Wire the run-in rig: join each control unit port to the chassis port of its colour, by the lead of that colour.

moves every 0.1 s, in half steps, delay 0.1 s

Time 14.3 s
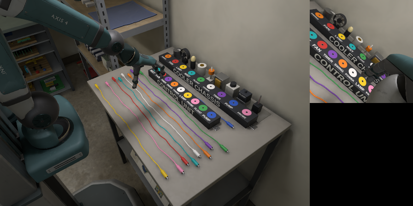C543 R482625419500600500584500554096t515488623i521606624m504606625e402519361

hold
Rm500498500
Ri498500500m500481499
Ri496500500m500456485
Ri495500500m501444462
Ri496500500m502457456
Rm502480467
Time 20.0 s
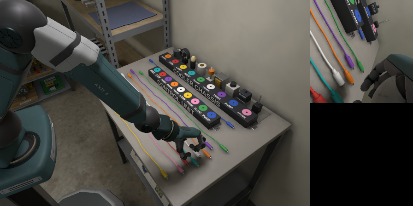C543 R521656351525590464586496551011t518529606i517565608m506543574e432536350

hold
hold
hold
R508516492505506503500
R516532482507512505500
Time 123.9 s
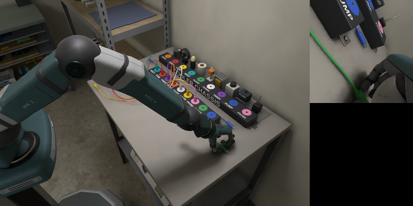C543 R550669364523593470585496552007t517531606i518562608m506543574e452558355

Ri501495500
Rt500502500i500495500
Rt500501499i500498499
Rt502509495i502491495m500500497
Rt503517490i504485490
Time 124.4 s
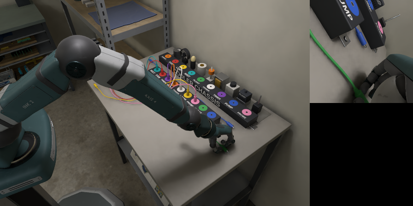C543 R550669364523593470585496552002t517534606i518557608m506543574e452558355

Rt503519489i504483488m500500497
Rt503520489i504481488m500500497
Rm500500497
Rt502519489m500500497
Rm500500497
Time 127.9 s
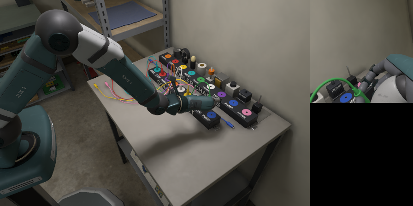C543 R542640404550548572585491448001t517535606i520556608m506546562e442547365

R492532539531502501500
R495536532523500501500
R496524517513500501500t502508497
R497508507
hold
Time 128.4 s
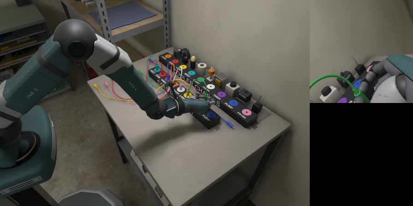C543 R540646412551533580584503446001t517535606i520556608m506546562e447555370

hold
hold
hold
hold
hold
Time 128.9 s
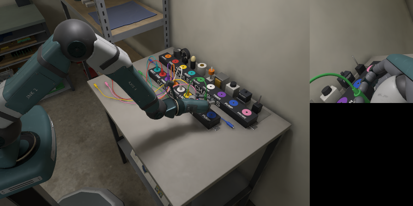C543 R540646412551533580584503446001t518535606i520556608m506546562e447555370

R502512500
R502524500
R502528500
R500522500
R500516500
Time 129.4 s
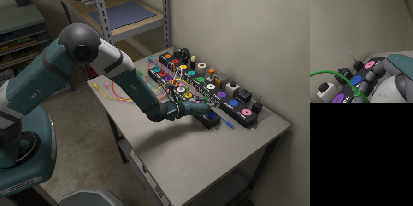C543 R541651412551533580584503446001t518535606i520556608m506546562e449558371

R500512500
R498506498
R493502497
R491500498
R491502498
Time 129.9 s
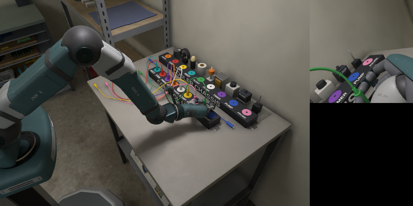C543 R540653412551533580584503446001t518535606i520556608m506546562e450560371

R495504497
R499504494
R497504497t503508496i500490494
R496506499
R494506501
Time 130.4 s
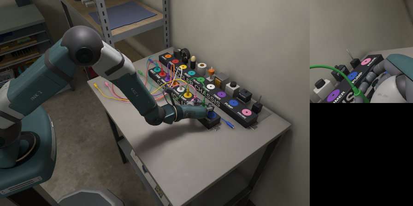C543 R539653411551533580584503446001t519535606i519557608m506546562e450560371

Rt502510495i503489492
Rt501512495i503486491
Rt502514493i504484489
Rt502517491i504482486
R498506500t502518490i504480485
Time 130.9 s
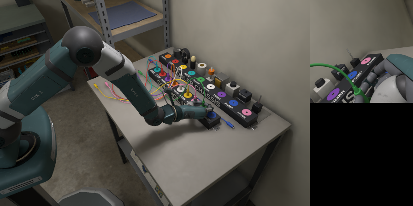C543 R538654411551533580584503446000t519536605i518557608m506546562e450560371

R496510501
R496512501
R496516501i505480484
R496518501
R496520499
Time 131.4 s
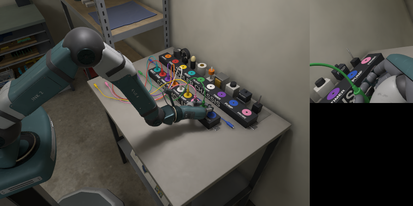C543 R538654411551532580584502446000t520536605i519557608m506546562e450561372

R496520499
R494522499
Rt501518489i505480486
hold
hold
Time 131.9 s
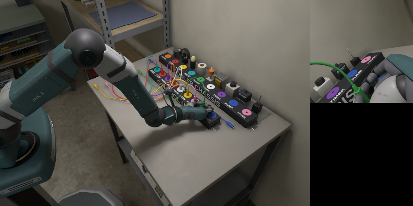C543 R539655412551532580584502446000t520537605i518557608m506546562e451562372

R491522496
R488524494
R488526494
R491522496
hold
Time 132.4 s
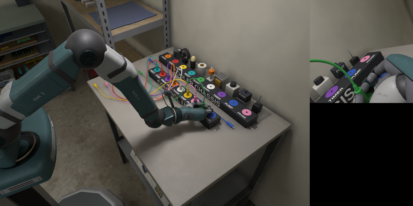C543 R538656411551532580584502446000t520537605i518558609m506546562e451562372

R491522496
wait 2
R495512497t500509495i502489493
R500504498t499500500i500499500
R500502500t500498500i500502500
Rt500496502i499504500
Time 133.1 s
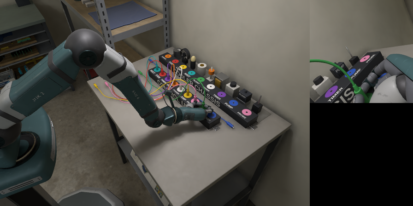C543 R538656411551533580584502446000t520537605i518558608m506546562e451562372

Rt500493500i499508499m500499503
Rt498492501i499507499m500497505
Rt498496500m500498510
R499500496t498499501i500501500m500500508
R491488486502502500500i500499500m500500508
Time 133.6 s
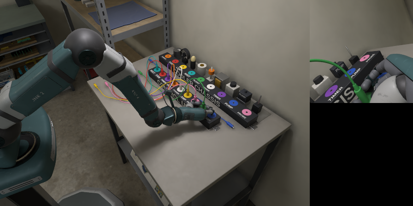C543 R538656411550533580584503446012t519528606i517567608m506543567e451562372

R484472473500504500500t499493501i500505500m500501507
R486450464493502497500t498484506i498517507
R494436464483500498500t498482513i498523517m500501501
R511446475474498496500t500481517m500500498
R526464488468494495500t500488512
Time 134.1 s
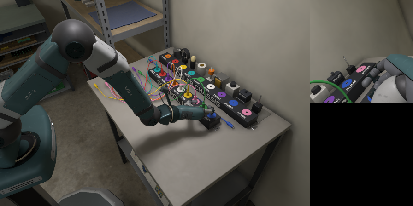C543 R536647404552537577583499444032t516516612i515582617m506544577e446553368

R536480494464492494500i500501502
R536486494464492494500t499498501
R535488492464490494500t500499500
R536490494464490496500t500499500
R536492494464490496500t499499500
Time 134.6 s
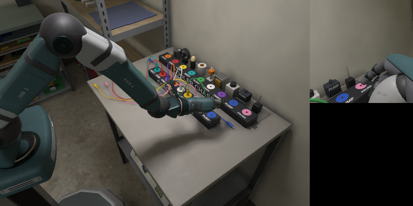C543 R544642401550556566586478454048t516504624i515590625m506543575e444549365

R536494494466490495500
R536496494466490495500t499500500
R538496494464488496500
R538498494464488496500
R536498494466488495500
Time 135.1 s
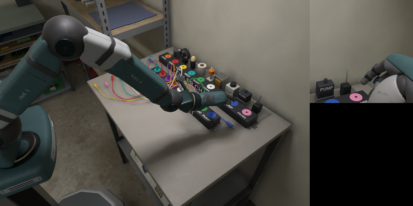C543 R553641400547573550588463472049t515503624i515590625m506543575e445551364

R536502494466488495500
R538504494464488496500
R540508495464486496500
R542512495466486495500
R544520494466486495500
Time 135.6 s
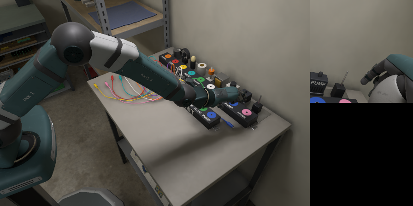C543 R563642398545584530589454496049t515503624i515590625m506543575e449555364

R545526492469488497500
R541530493472488496500
R536528494477490497500
R520518496
R508506498
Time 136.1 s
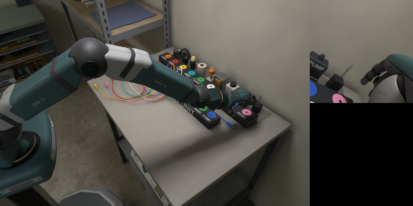C543 R574649395545588511586453518049t515503624i515590625m506543575e455566365

R500498500500500498500
hold
R500500500
R500504500
R500520500
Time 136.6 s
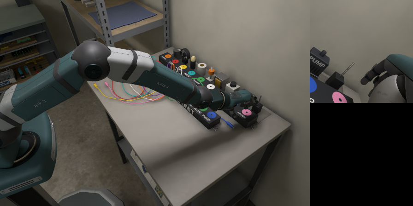C543 R574650395546588510586453520049t515503624i515590625m506543575e456567365

R500538500
R500548500
R498546498
R488530490
R478512483500502500500
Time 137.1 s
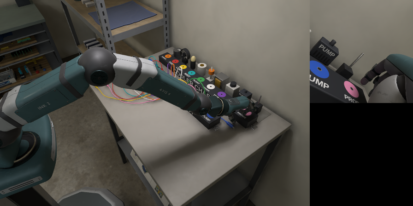C543 R574659395546588510586453520049t515503624i515590625m506543575e458572365

R468506478
R469500480500502500500t499497500
R478482486t499496499
R492458494t499495499
R502446500t500498500
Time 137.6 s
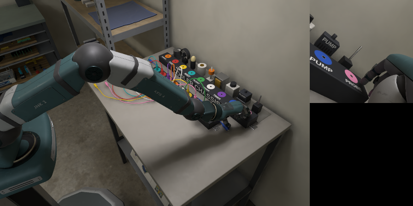C543 R568659391546588510586453518048t515504625i515590625m506543575e456567364

R502450502
R502470502t500501500
R500488502t500501500
hold
hold
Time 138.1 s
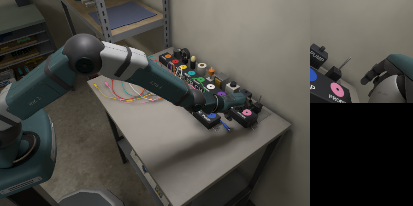C543 R568649391546588510586453518049t515503624i515590625m506543575e453561363

R498500498497498503500t501502499i500497496
R496500499491496504500t502508493i501488482
R496498499489494505500t501512484
R494500499487494507500t500510484i501491487
R493500497487494507500t500509488i501491496
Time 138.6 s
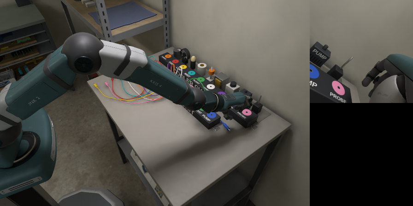C543 R568649391544590506587456523035t517511618i516578611m506543575e452560363

R491498498485492507500t501510495i502488500
R491498498483492508500t501509498i501490500
R491498498483490508500t501509499i501495500
R491500498483490508500t500499499i500498499m500500499
R491500498485490507500t500504498i501493496m500500497
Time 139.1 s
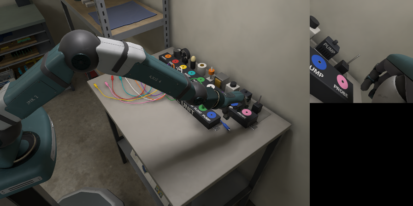C543 R565649390538593497587466534015t517525606i517566608m506543575e451559363

R491500498485490507500t500500501i500499500m500501500
R491500498485490507500t500502501m500500501
R491502498485490507500t500500501i500501501
R491502498485490507500t501508497i501493497m500500498
R491506498485488507500t501502500i500501501m499500500
